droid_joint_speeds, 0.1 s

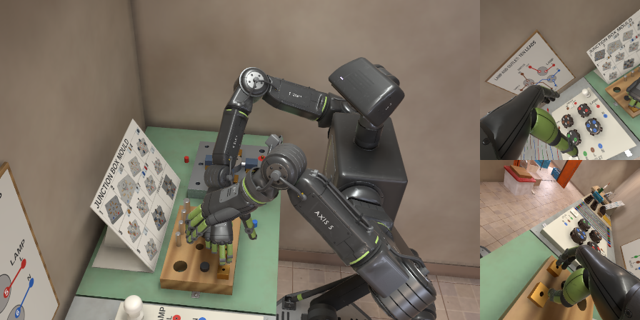R joints 111 -1 -126 93 -36 24 135, 376 139 106, 1 -1 -100, -17 99 -1, 48, tips 15 15 124, 24 78 125, 6 79 125, -10 40 66, -21 39 59. L joints 12 114 31 103 112 -89 24, 352 391 470, 0 0 -100, -100 0 0, 96, tips 15 12 123, 21 -106 124, 4 -106 125, -13 -107 122, -28 -104 102. Torso joints 421. Base. Camera 278 1019 1173, 6 -77 -63, -99 -10 3

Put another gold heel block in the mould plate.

[0.03, -0.27, -0.05, -0.09, -0.33, -0.24, 0.82, 0.49, 0.000, 0.000, 0.000, 0.000, 0.000, 0.000, 0.000, 0.000, 0.000, 0.000, 0.000, 0.000, 0.000, 0.000, 0.000, -0.02, 0.02, 0.01, -0.01, 0.01, 0.01, 0.00, 0.00, 0.000, 0.000, 0.000, 0.000, 0.000, 0.000, 0.000, 0.000, 0.000, 0.000, 0.000, 0.000, 0.000, 0.000, 0.000, -0.003, 0.000, 0.000, 0.00]
